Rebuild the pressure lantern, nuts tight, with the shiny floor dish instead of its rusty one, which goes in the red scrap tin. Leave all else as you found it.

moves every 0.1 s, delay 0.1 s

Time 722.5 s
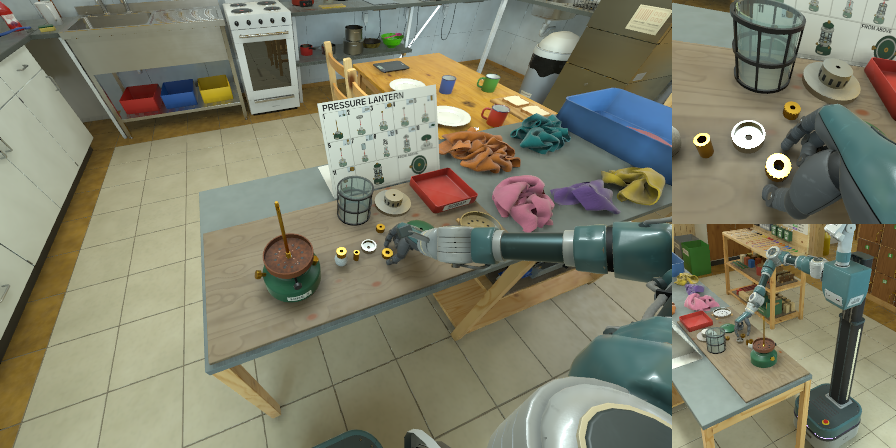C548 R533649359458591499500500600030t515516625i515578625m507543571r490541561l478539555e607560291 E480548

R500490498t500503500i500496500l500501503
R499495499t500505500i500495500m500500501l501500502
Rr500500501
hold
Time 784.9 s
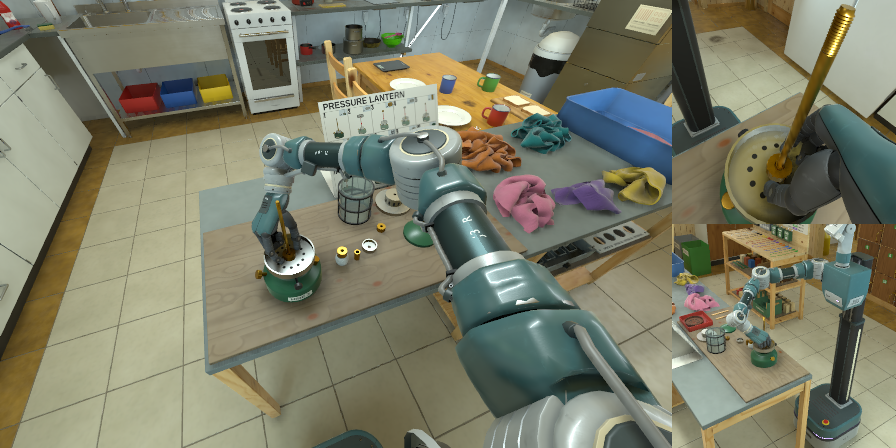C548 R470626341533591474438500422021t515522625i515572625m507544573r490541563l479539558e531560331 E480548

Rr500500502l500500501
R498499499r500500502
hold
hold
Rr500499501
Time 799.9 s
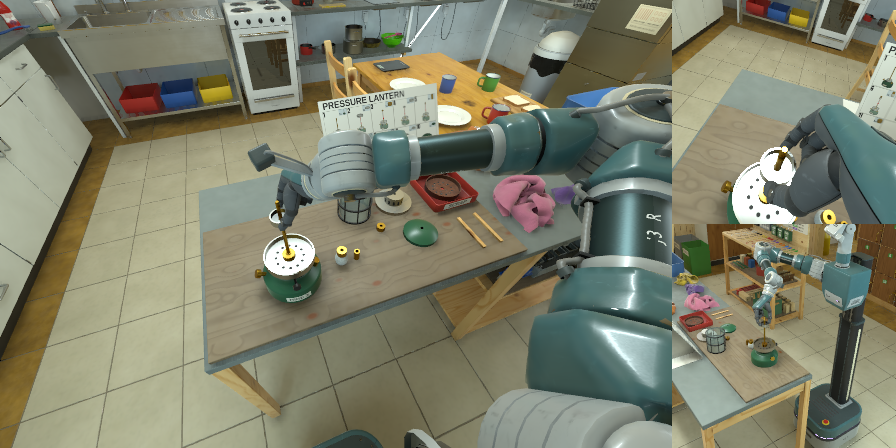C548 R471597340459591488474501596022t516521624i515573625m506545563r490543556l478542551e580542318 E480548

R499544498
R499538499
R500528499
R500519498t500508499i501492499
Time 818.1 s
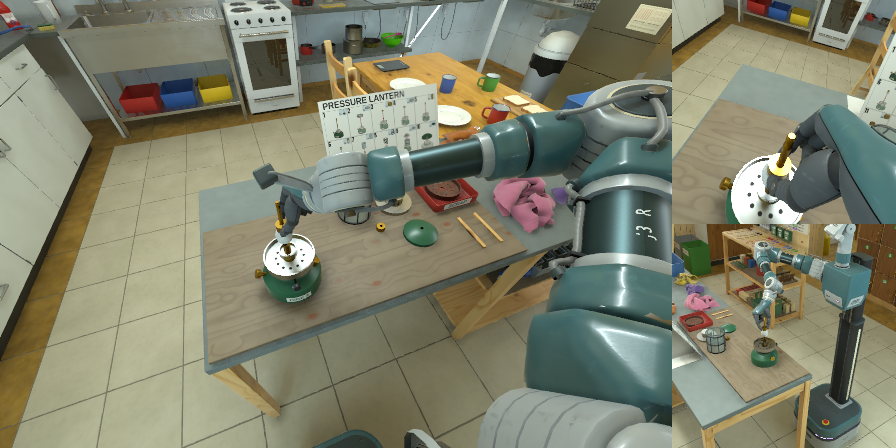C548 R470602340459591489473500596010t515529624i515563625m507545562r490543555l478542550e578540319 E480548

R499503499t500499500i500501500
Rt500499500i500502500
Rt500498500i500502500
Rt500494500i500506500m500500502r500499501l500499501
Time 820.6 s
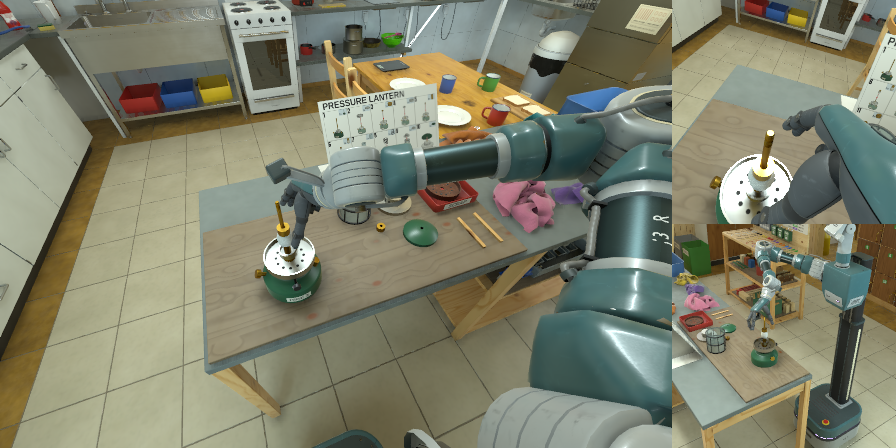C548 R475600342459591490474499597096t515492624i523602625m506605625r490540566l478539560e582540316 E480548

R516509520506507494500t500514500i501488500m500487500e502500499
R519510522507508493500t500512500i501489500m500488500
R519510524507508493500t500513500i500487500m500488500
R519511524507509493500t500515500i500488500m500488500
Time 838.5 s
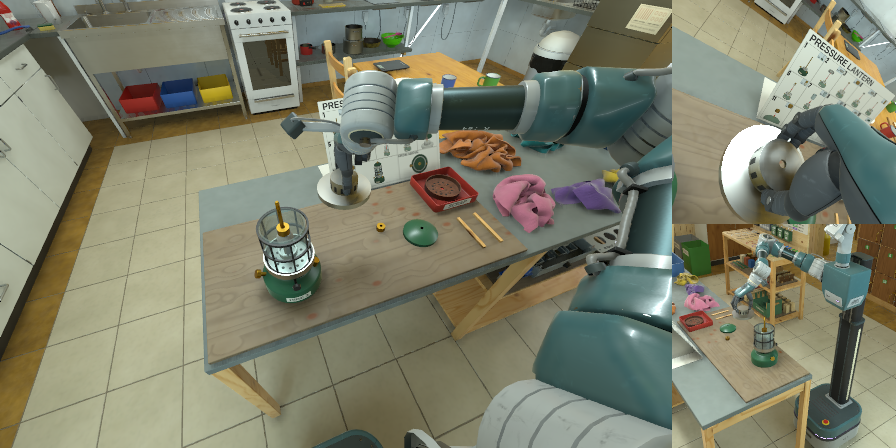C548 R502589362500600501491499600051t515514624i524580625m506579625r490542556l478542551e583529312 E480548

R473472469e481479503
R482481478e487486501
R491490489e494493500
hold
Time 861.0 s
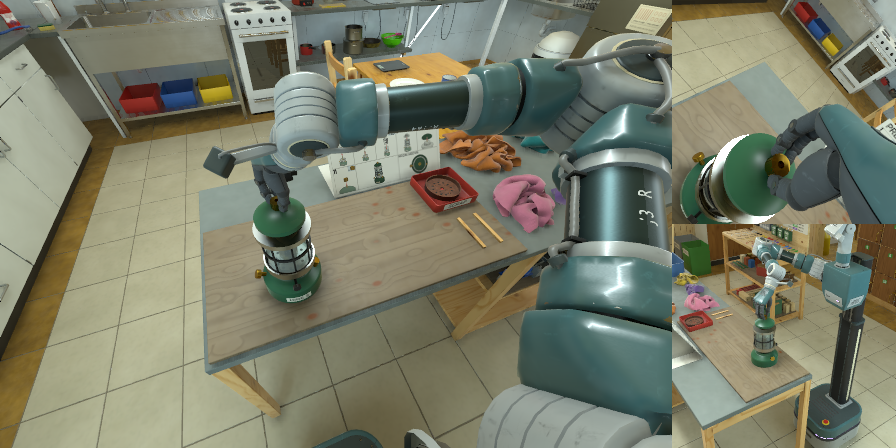C548 R470585340500600500443500582016t514530624i524562625m506561625r490543556l478542551e568530321 E480548

R498501498500553500500t503516495i498491497m499493497
R498500498500560500500t504517495i498490497m500492497e442483508
R498500498500562500500e440483504
R497501498500562500500e439471493
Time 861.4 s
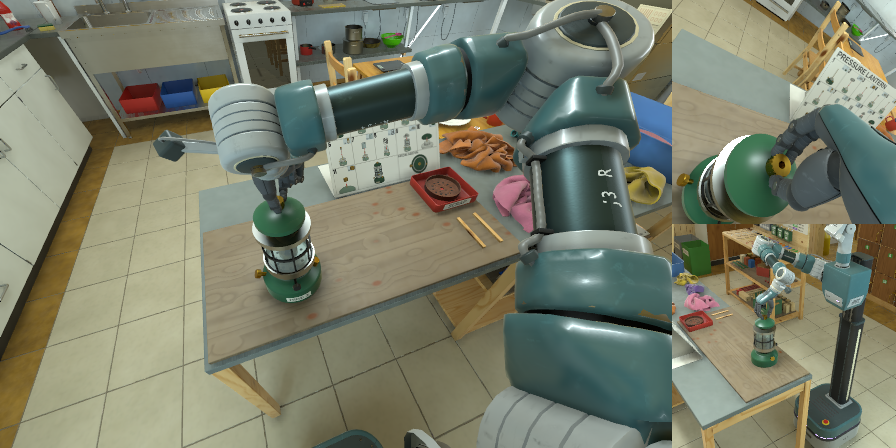C548 R470585340499600500507500600015t513530624i524561625m506560625r490543556l478542551e550523324 E480548

R497500498499562500500t505517495e441466485
R497500498499562499500e446471482
R497500499500562500500e455488488
R497500500500561500500
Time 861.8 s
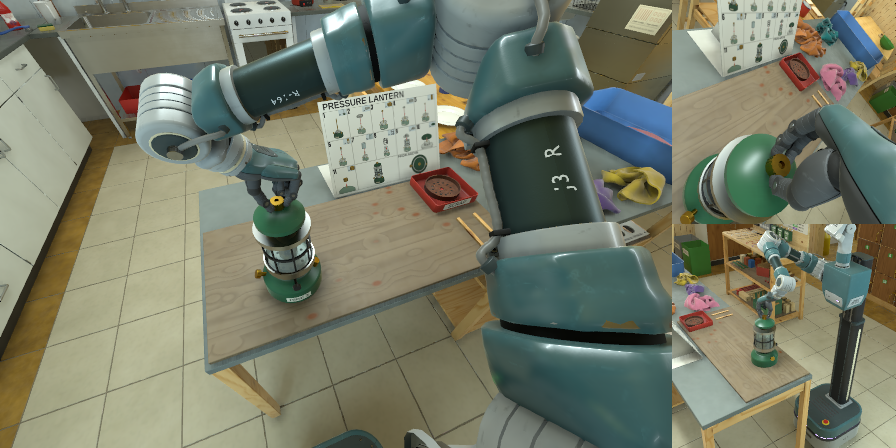C548 R470585340500600499581501558015t513531624i524561625m506561625r490543556l478542551e528512320 E480548

R497500500500561501500
R497501501499562501500e486516506
R498501501500562501500t506516495e496518509
R498500501500561500500
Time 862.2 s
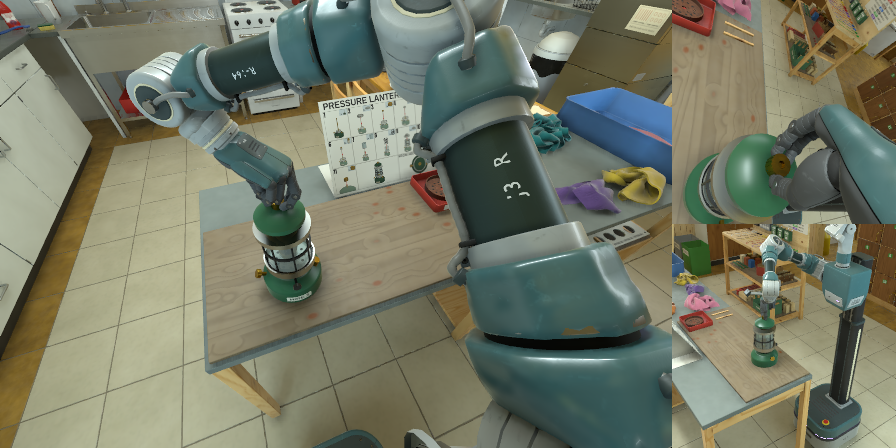C548 R470585340500600500597500476015t513531624i524561625m506561625r490543556l478542551e518515320 E480548

R499501501499561501500
R499501501500562501500
R500501501500562501500e534501505
R500501501500562501500
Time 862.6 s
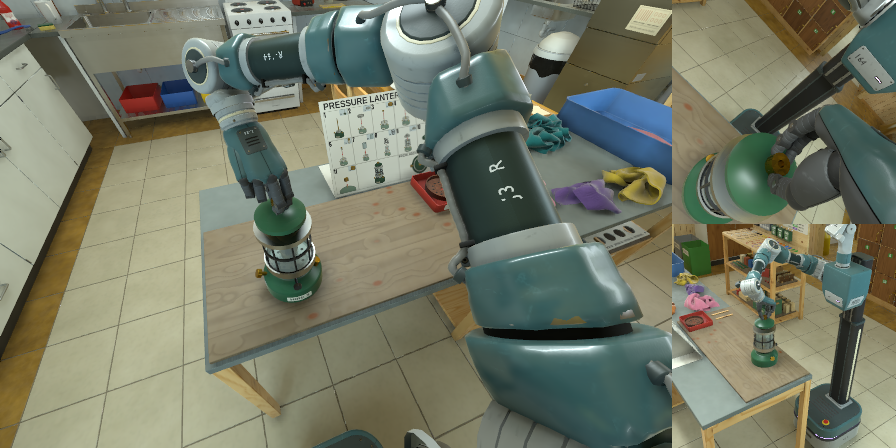C548 R470585341500600500545500411015t515531624i525562626m507561625r490543556l478542551e524520323 E480548

R501500501500562501500e553500501
R501500501500563501500i497488496e560502498
R501500501500563501500e561499492
R501500500501562501500e558497487
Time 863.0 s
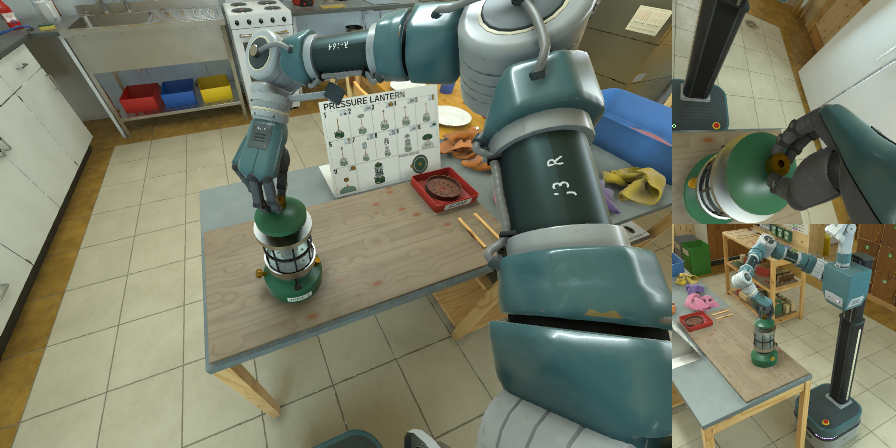C548 R470585341501600500461500408015t515531624i524562626m507561625r490543556l478542551e543519324 E480548

R501500499501560501500t502512497i499491497m499494498
R501500499500550502500t501504499i500497499m500498499e538493484
R500500499500537502500t500499500i500501500m500501500e527499489
R500500499500520501500m501501500
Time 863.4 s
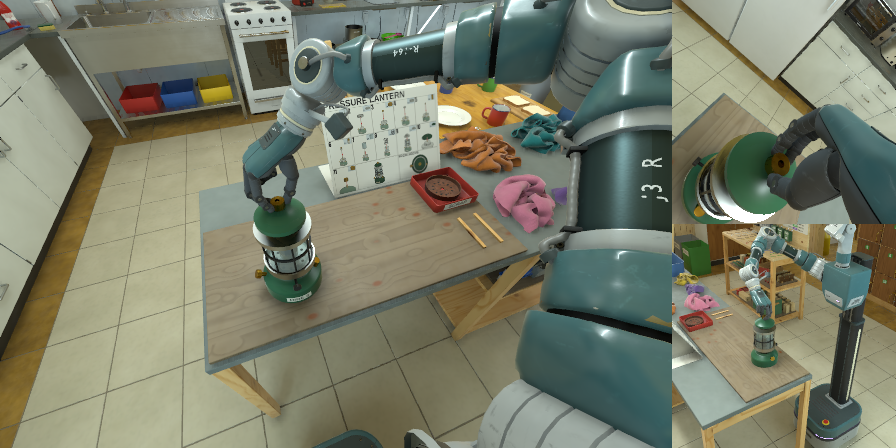C548 R470585341501600500406500465016t515531624i524563625m506561625r490543556l478542551e562516318 E480548

R499500499501508501500t501498500i500502500m500502500
Rt501498500i500502500m500502500
Rt500494500i500506500m500507500r500499501l500499501
Rt500494500m500507500r500499502
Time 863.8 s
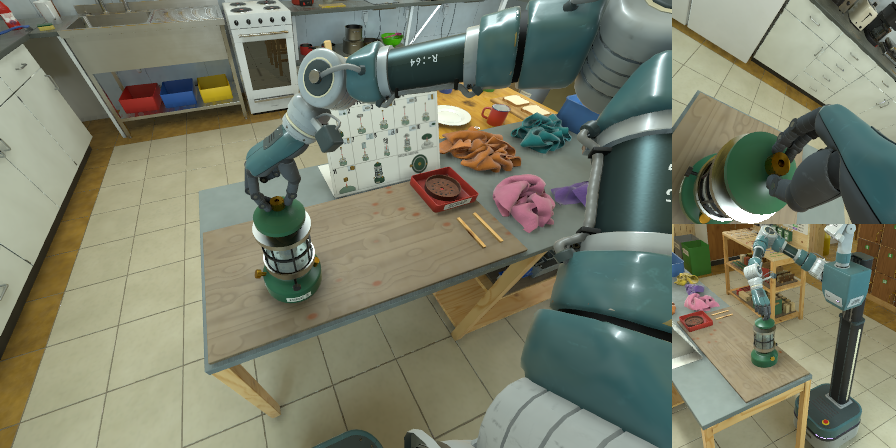C548 R470585341499600500402499482021t515528624i524565626m507563625r490543556l478542551e566516316 E480548

R499498498500491500500t500496500r500498506l500499504
R499498498500479499500r500499504l500499504
R499500500500463499500l501499506
R498500500501450499500r500498503
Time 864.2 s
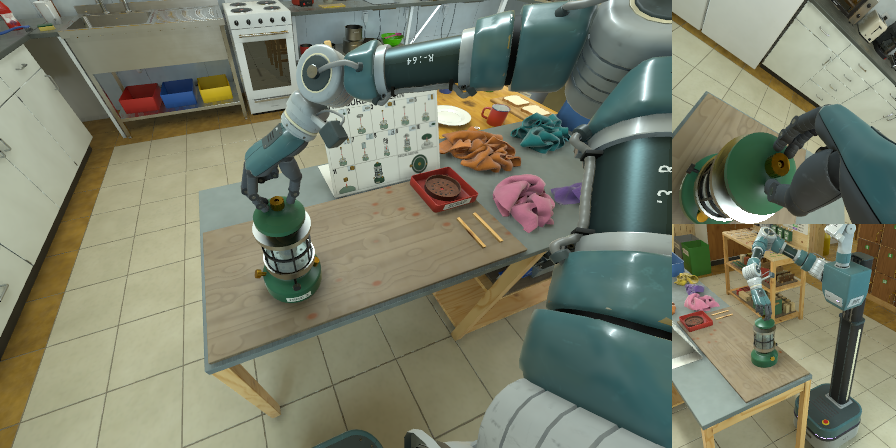C548 R470585341500600500405500469032t515523624i524570626m507570625r490541561l478540554e564518318 E480548

R498500499500442500500r500498503l501499504
R498499498500439499500r500499503l500500502
R498500498500438499500
R498500497500439499500r500501501
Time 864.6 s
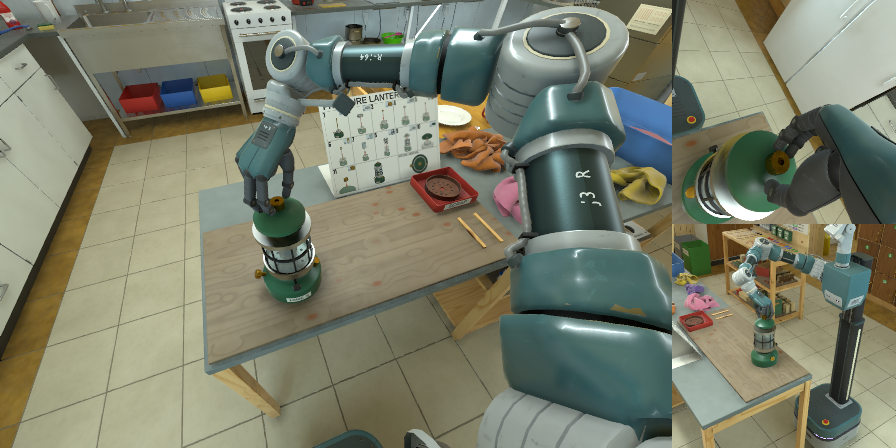C548 R470585341499600500453500412032t515523624i524570626m507570625r490539564l479539559e549527325 E480548

R498500497500439499500r500501501e448504502
R498499497501439499500r500501501e451493496
R498499498501438499500r500500501e456480489
R499499498501439498500e466478487
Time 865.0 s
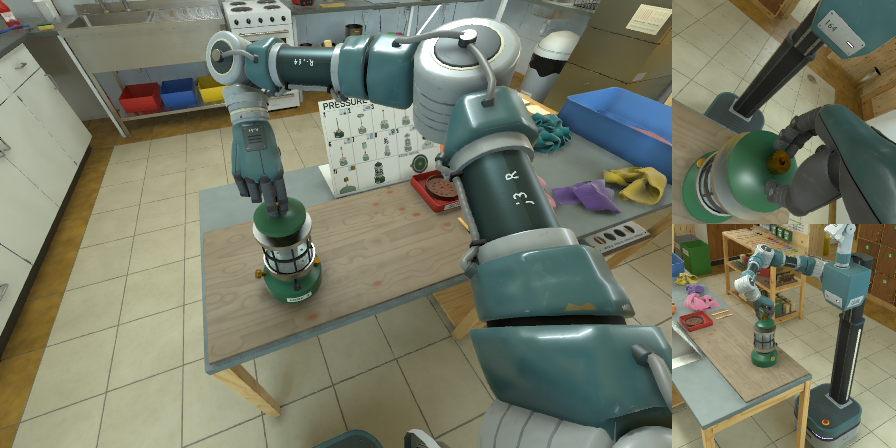C548 R470585340498600500537500407032t515523624i524570626m507570625r490540565l478539559e529528327 E480548

R500499497502439498500
R500499498502439499500e489479489
R500499498501438499500e498476488
R500498498501439499500
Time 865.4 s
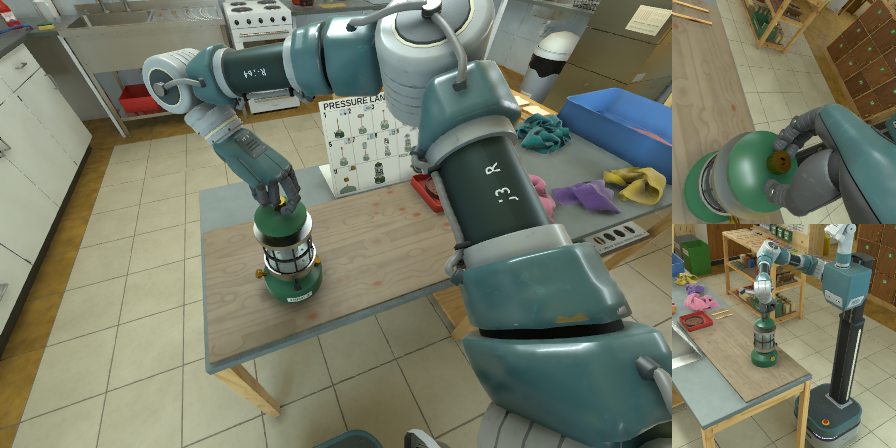C548 R470585340499600500595501468032t515523624i524570626m507570625r490540566l478539559e520520322 E480548

R500499497501439499500e516480492
R500499498501439500500e523476490
R500499498501439500500
R500500498500439500500
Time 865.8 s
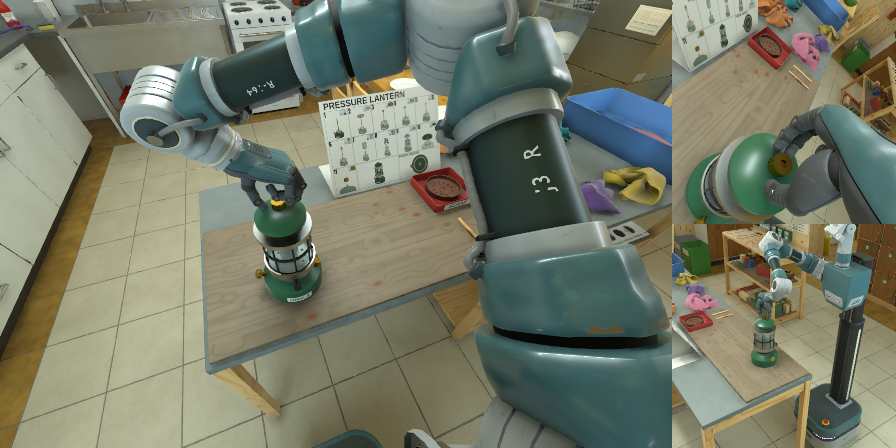C548 R470585340499600500585501552032t515523624i524570626m507570625r490540566l478539559e526511318 E480548

R500500499500439500500
R501499499501440500500
R501499499501440500500
R500499499501440500500i500497499m500499500
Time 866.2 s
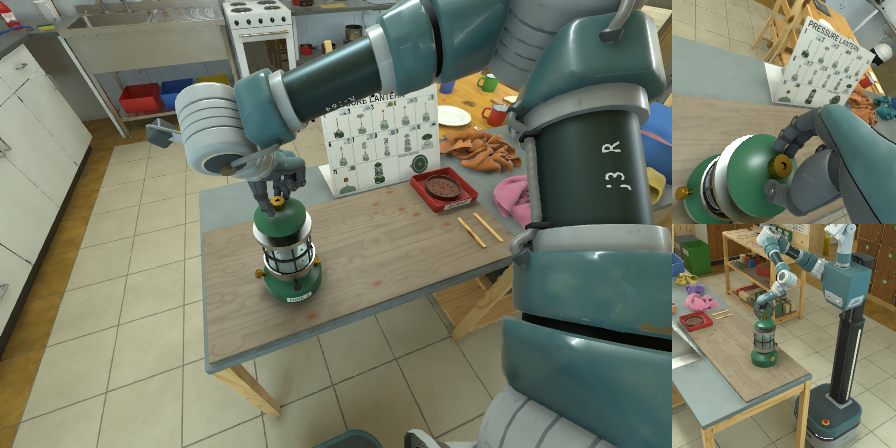C548 R470585340500600499516501599032t515523624i524570626m507570625r490540566l478539559e546511319 E480548

R500500500501448500500t500506500i500494499m500494500
R500500500501460501500t500511500i500494500m500489500e537518495
R499500499500476501500m500495500
Rt499500500i500496500m500495500
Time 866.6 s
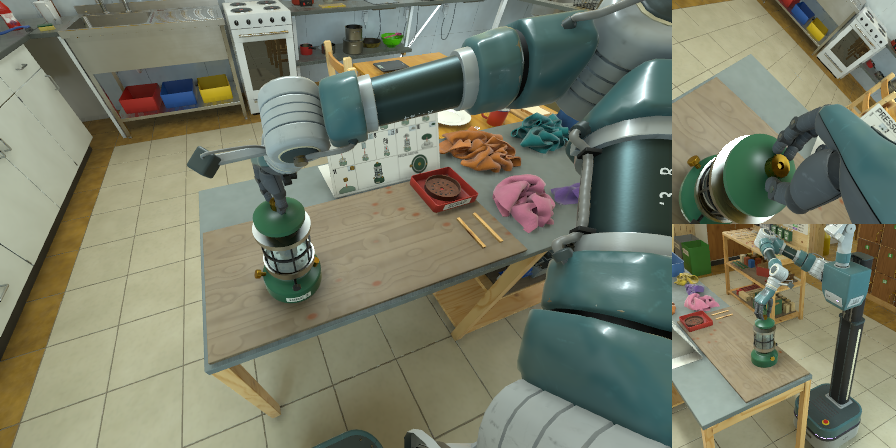C548 R470585340500600501445500584022t515528624i524566625m507565625r490540566l478539559e565519318 E480548

R499500499499498500500t499497500i500495500m500500499
Rt500506498i499498499m500496498
Rt501515496i499496498m499494497r500500498l501500498
Rt502521494i498494497m499491497r500500497
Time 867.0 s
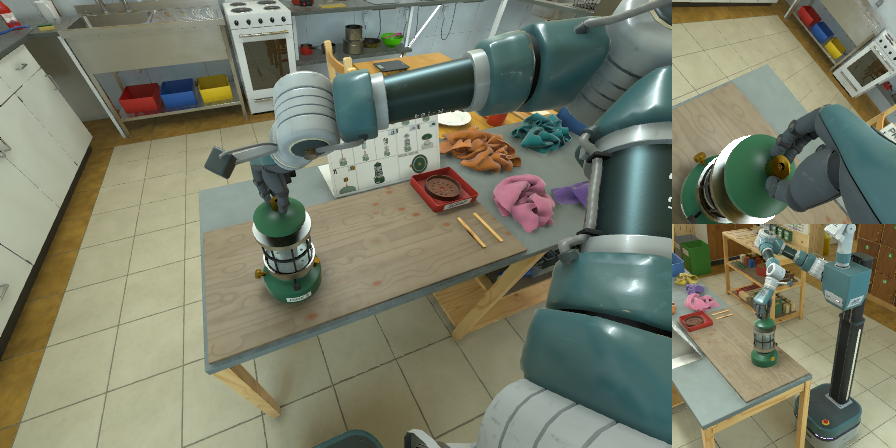C548 R470585340500600500438500578020t515527625i524561625m507563625r490540566l478539559e568520317 E480548

R499499499t501519495i499493498l501500497
R499499499500509500500t501517495m500491497r500500497
R499499499500521500500m500491496r500500497l500500498
R498500498500537500500r500500497l500500498
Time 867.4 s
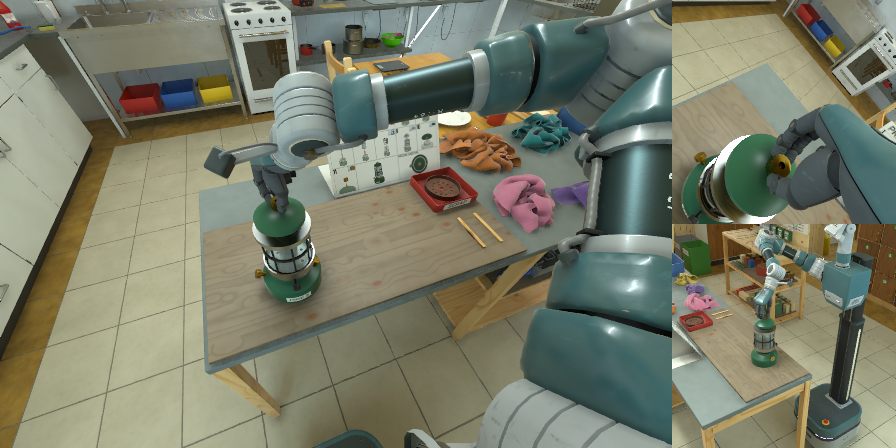C548 R470585340500600499441500581016t515530624i524561625m506562625r490540563l479539556e567519317 E480548

R498500498500550500500r500500497l500500498e453479504
R498499498500559500500
R498499498500561500500r500501497l500501498
R498500498500561500500e441492501
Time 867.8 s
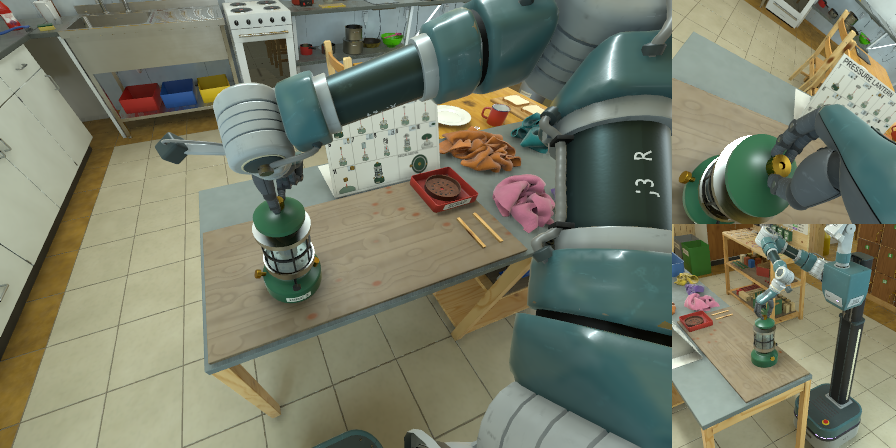C548 R470585340499600499502501600016t514530624i524561625m506562625r491540559l479540554e550512319 E480548

R498500498499561499500
R497499498499562499500m500490496r499501499l500501498
R497500498499562500500
R497500499500561500500e468512502
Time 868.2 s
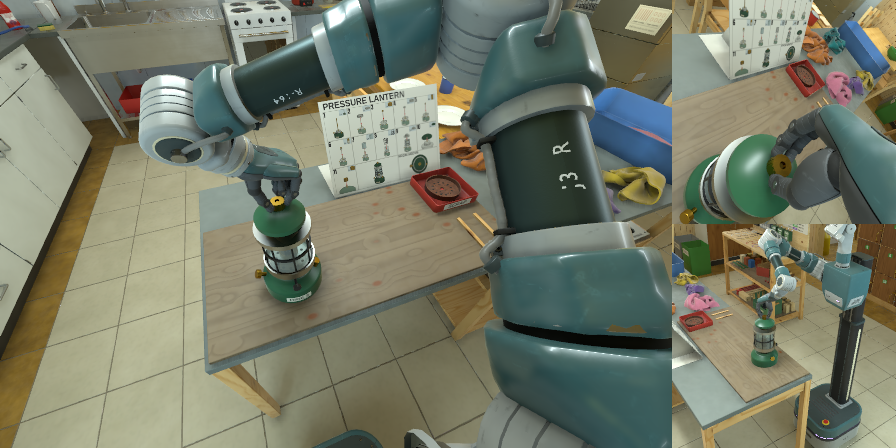C548 R470585340500600500577500563016t513531624i524561625m506563625r490541557l479541552e529511319 E480548

R498500499499561500500t504516495m499489496r500502499
R497500499499561501500
R498500499499562501500
R499500500499562501500e502513507
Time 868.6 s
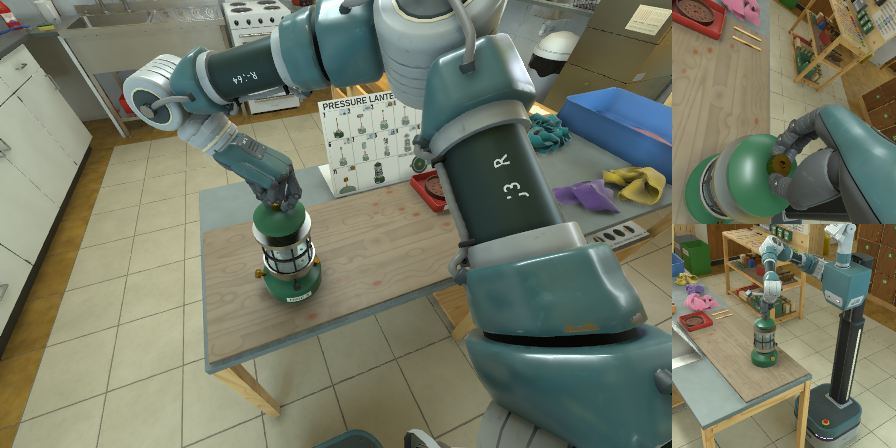C548 R470585340500600500600500493016t514531624i524561625m506563625r490542556l478541551e519517321 E480548

R499500500500561501500
R498500500500561501500
R499500500500562502500e530502506
R499500500500562502500i498491497
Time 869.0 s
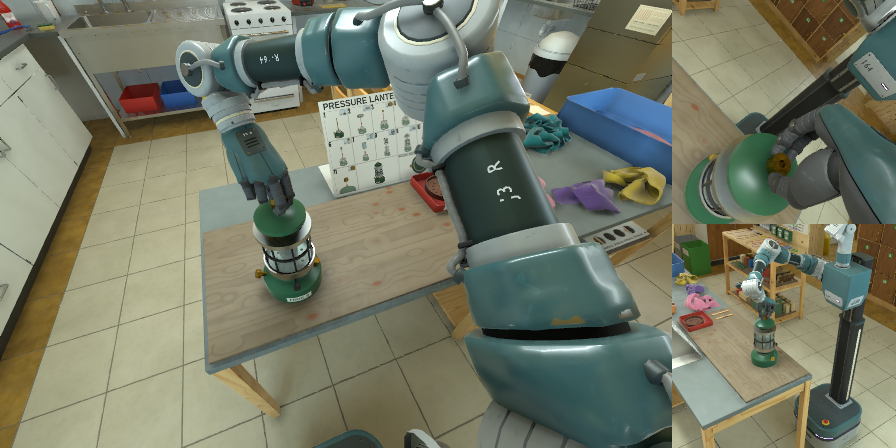C548 R470585340501600501551500414015t515532624i524562625m506562625r490543556l478541551e523521323 E480548

R499500500500562502500e550500502
R499500500500562502500
R499500501500562502500e558498493
R499500500500562501500e557496488
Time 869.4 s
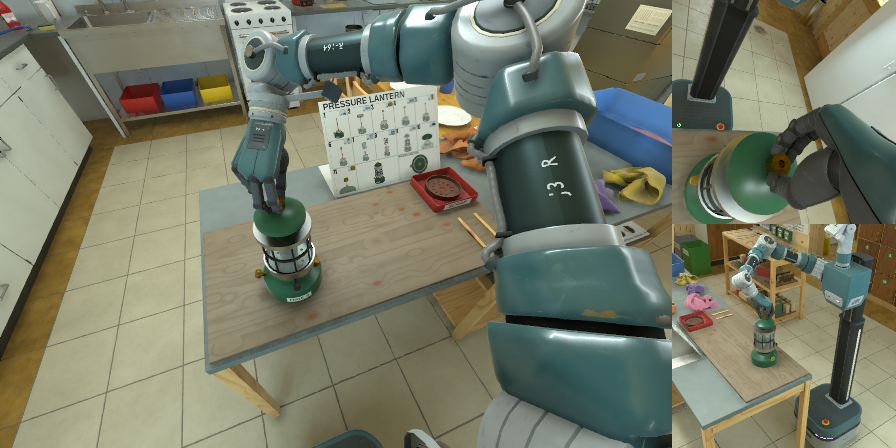C548 R470585340501600500467500406015t516532624i524562625m506562625r490543556l478541551e541519324 E480548

R499500500500562502500t501513495i498492497m500491496e554495484
R499500499500553502500t500506498i499497499m500496498e544495484
R499499499501541502500t499500500i500501500m500501500e532499488
R499499500500525501500t500499500m500502500
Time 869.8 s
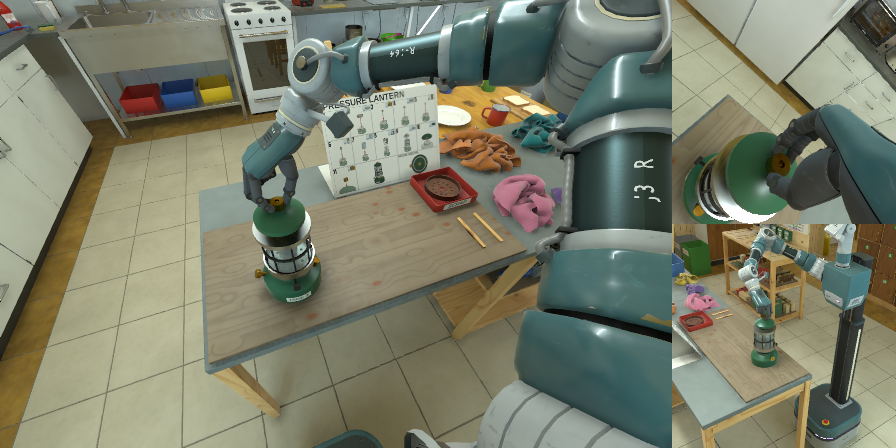C548 R470585341501600500411500454015t516531624i524562625m506561625r490543556l478541551e561517318 E480548

R499499499500511501500t500499500i500502500m500502500
Rt500499500i500502500m500503500e503503500
Rt500497500i500504500m500504500
Rt500494500i500506500m500507500r500500503l500500503
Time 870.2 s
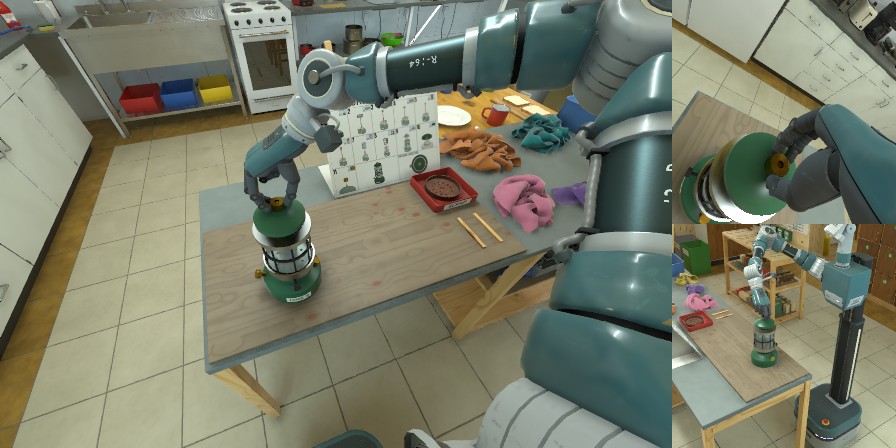C548 R470585341499600500402499482021t516528624i524565625m506564625r490543556l478541551e566516316 E480548

Rr500499504l500499503
R499499498t500497500i499502500r500498507l501498506
R499499499500496500500r500499504l500499504
R499500499501485500500i499500500m501500500r500501503l500500503
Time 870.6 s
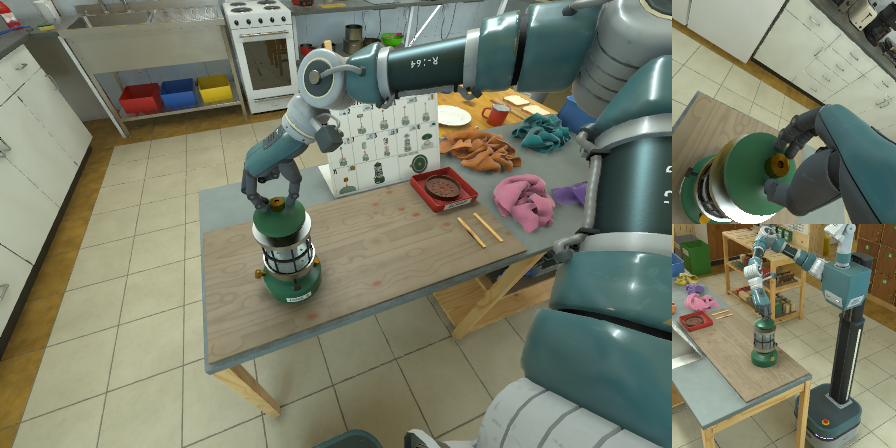C548 R470585340499600500402499482032t516523624i524570625m506570625r490542559l478541554e566517316 E480548

R499500499501472499500r500500502l500500502
R499501500500456499500
R498500500500445499500
R498500499500440500500r500500502l500500501
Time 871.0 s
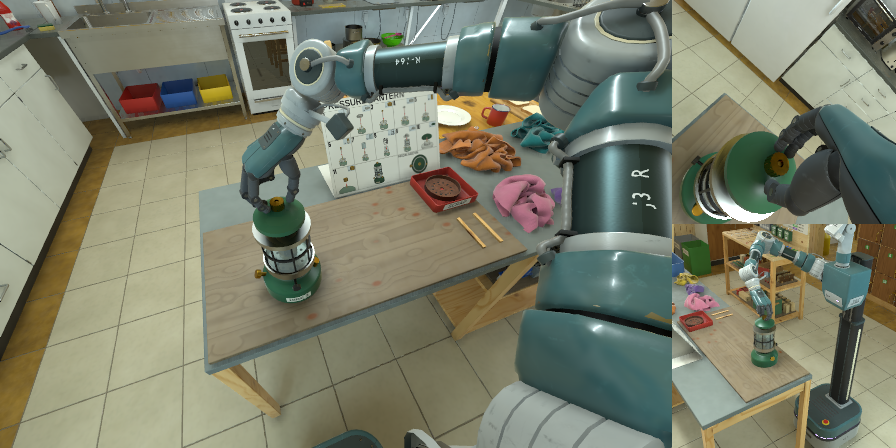C548 R470585341500600501415500448032t515523624i523570625m507570625r490541564l478540558e561523321 E480548

R498499498500439499500r500500502
R498500497500439499500r500499501e443508509
R498500497500439499500r500499501
R499500497501439499500l501499501
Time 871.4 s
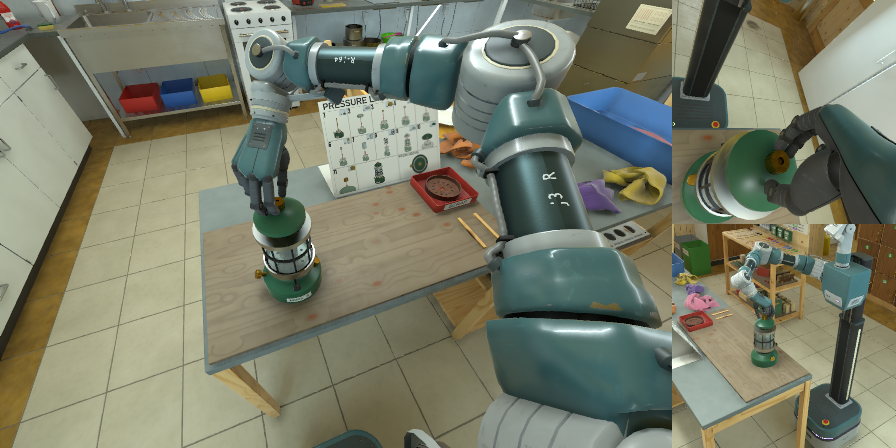C548 R470585341499600500473500404032t515523624i523570625m507570625r490541566l478540559e541529327 E480548

R499500498501439499500e454487493
R499499498501439498500e460476487
R499498497502439498500
R499499497502438499500e483480489
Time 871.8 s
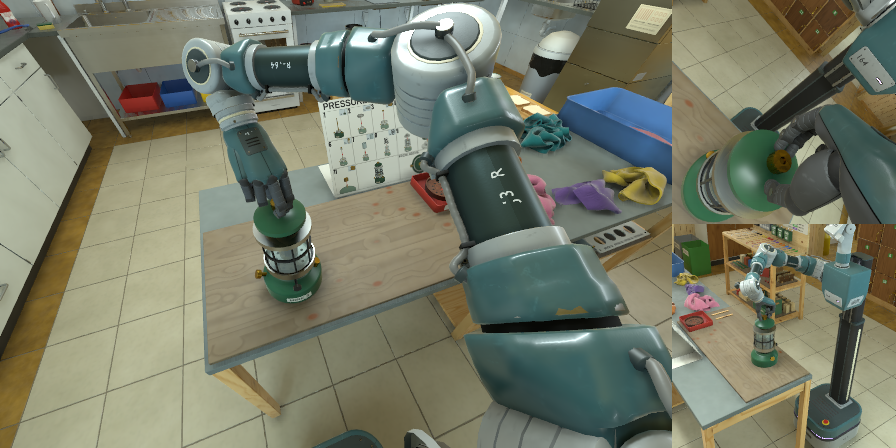C548 R470585340499600499565500424032t515523624i523570625m507570625r490540566l479539560e524525325 E480548

R500499498501438499500e493476488
R500499498501439499500
R500499498501439499500e512482493
R500499499501439500500e519475489
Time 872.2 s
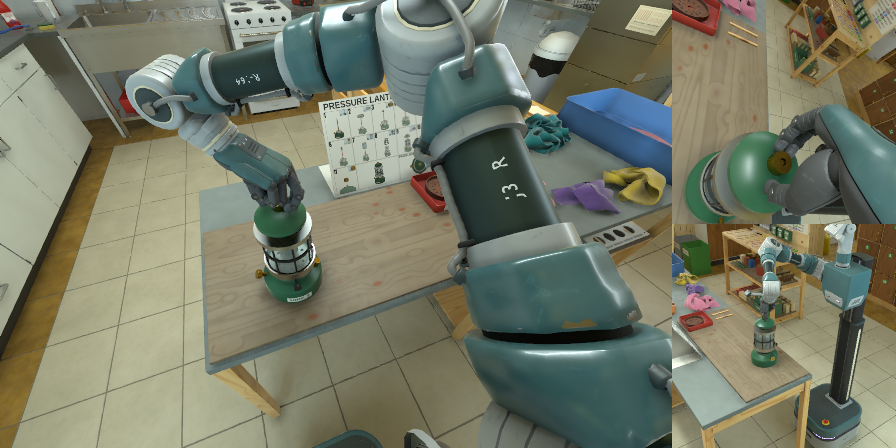C548 R470585340499600500600501500032t515523624i523570625m507570625r490540566l479539560e521517321 E480548

R500499498501439500500
R501499497501440499500
R501499498501440499500
R501500499500439500500
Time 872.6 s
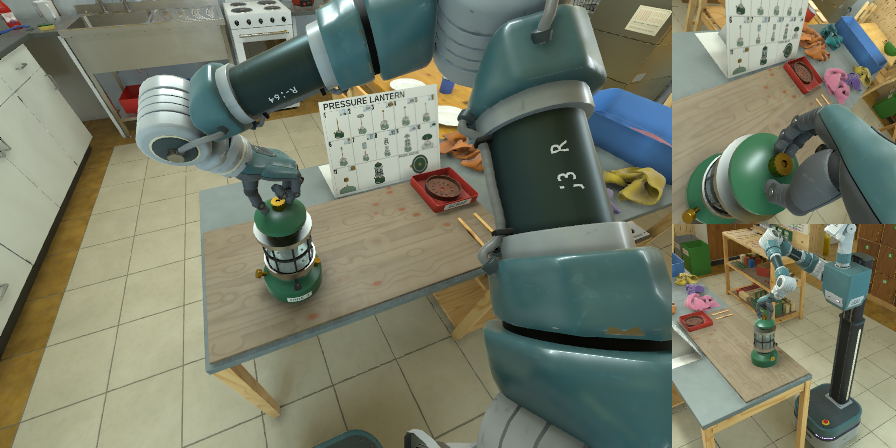C548 R470585340499600500572501569032t515523624i523570625m507570625r490540566l479539560e532509319 E480548

R500499499500439500500
R500499499500440500500
R500500499501443500500t500503500i500498500m500497500
R500500500501454501500t500509500i500492500m500491500e545521495
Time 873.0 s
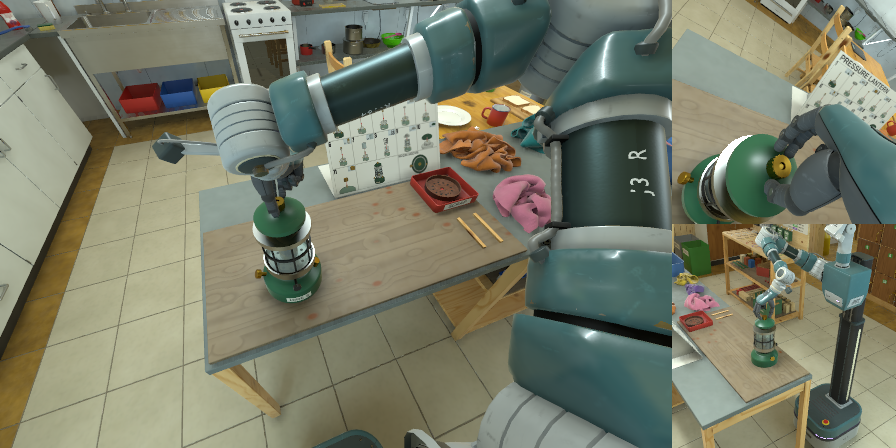C548 R470585340500600500494500600032t515523624i523570625m507570625r490540566l479539560e555514319 E480548

R499500500500468501500m500492500
R498499499500484501500t500505499i500499500m500498499r500500499l500500499
R499500499500494500500t500510497i500498499m499498498r500500497l500500498
R499500500t501517494i499496498m499496497l501500497
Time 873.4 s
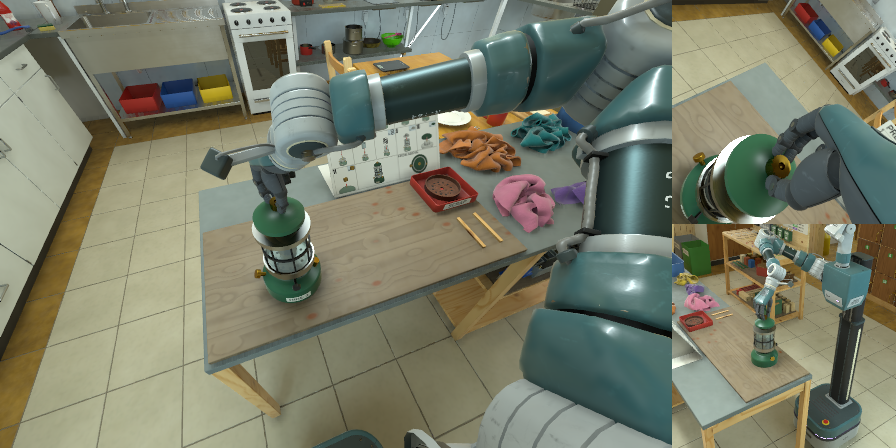C548 R470585340500600500439500579020t516528625i523563625m507563625r490540566l479539560e567520318 E480548

Ri499494498r500500497
Rt501517495i499494498m500494498r500500497l501501497
R499499500r500500497
R499499500500505501500r500500497l500500498
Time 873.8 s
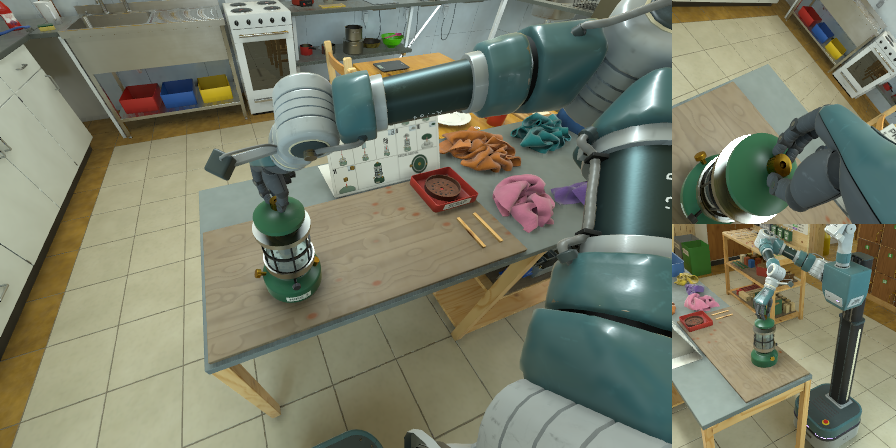C548 R470585340500600500437500578017t516530623i523563624m506563623r490540563l479539556e567520318 E480548

R499499500500515500500r500500497l500500498
R499499499499529500500l500500498
R498499499499545500500r500501497l500501498e461480504
R498499499500556500500
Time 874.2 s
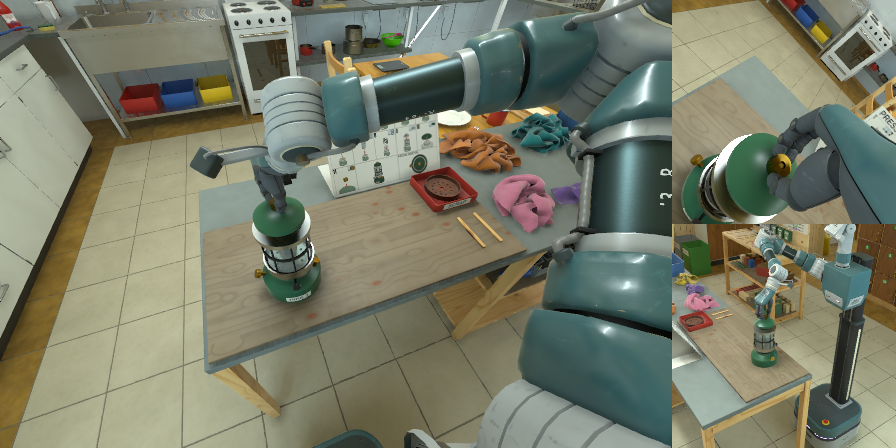C548 R470585340500600500454500589017t516530624i523562624m506562624r491540559l479540554e563518318 E480548

R498499499501561500500
R498499499500563500500t502516495r499501499l500501499e440488501
R498499499500563500500
R498499499500563499500
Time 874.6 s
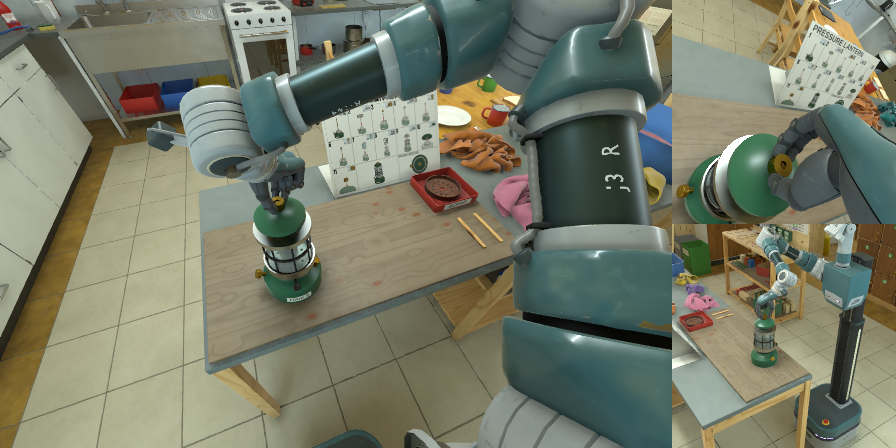C548 R470585340499600499532501595017t514531623i523562624m506563624r490541557l479540552e541511319 E480548

R499500499500562499500m500492497r500501499l500501499
R499500499500562500500e464511502
R499500498500562500500t503513496r500502499
R498500498499562500500
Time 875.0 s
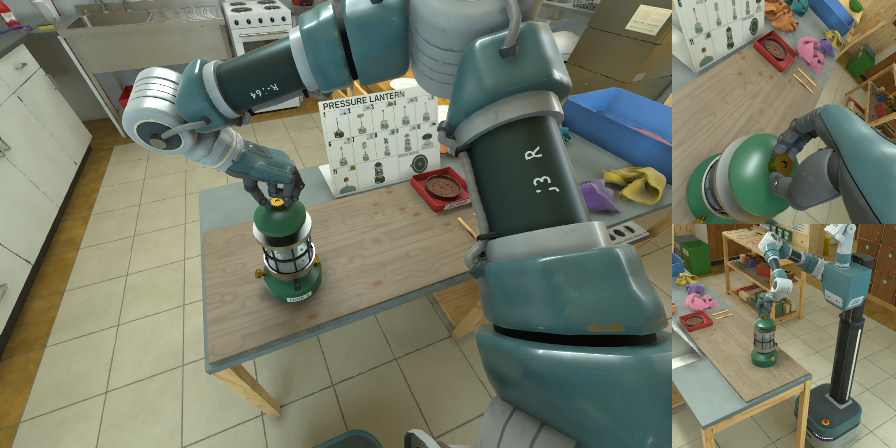C548 R470585340499600500593501536016t514532623i523562624m507564624r490542556l478542551e524513320 E480548

R498500499499562500500e487516506
R498500499499562500500
R498500499500562500500
R499500499500562500500
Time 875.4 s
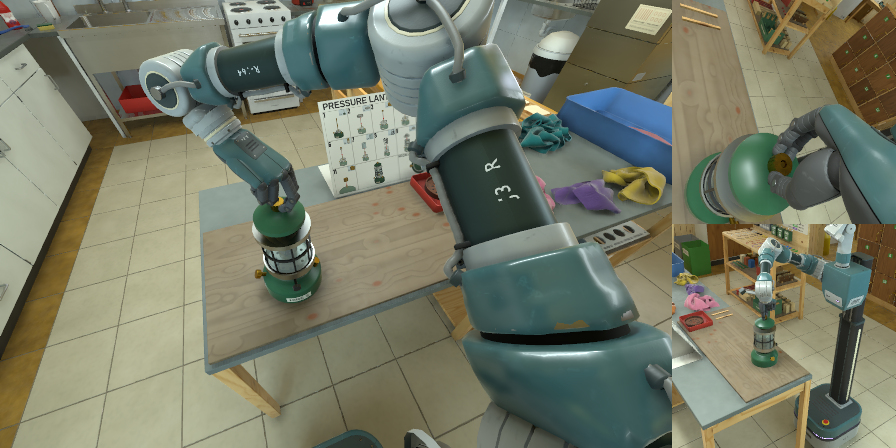C548 R470585341500600500588501453016t516532623i523563624m507564624r490543556l478542551e519519322 E480548

R499500499500563501500e525504506
R499500499499563501500
R499500499499562501500
R499500499499562501500e552499500
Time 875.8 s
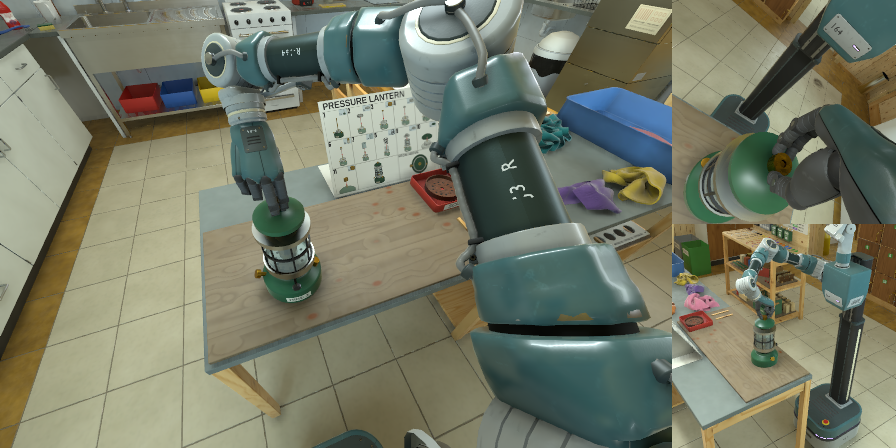C548 R470585341500600501531501405016t516532623i523563624m507564624r490543556l478542551e529520324 E480548

R499500499500562501500
R499500499500563501500e558497491
R498500499499563501500
R498500499499559501500t500509497i499496499m499494498e544487481
